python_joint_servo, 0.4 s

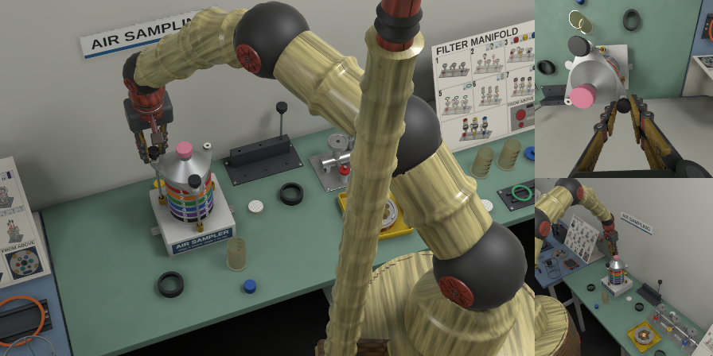R joints -48 48 22 65 -7 35 34, 562 551 262, 16 7 -98, -33 94 1, 26. Torso joints 464. Base. Camera -508 321 1500, 62 -1 -78, -2 -100 1
arm.servo_j([-0.829, 0.832, 0.389, 1.135, -0.128, 0.618, 0.589])
arm.gripper.move(0.026)
torso.move(0.464)
base.move(0.000, 0.000, 0.000)

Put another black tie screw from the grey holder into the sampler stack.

arm.servo_j([-0.830, 0.836, 0.381, 1.146, -0.129, 0.611, 0.591])
arm.gripper.move(0.039)
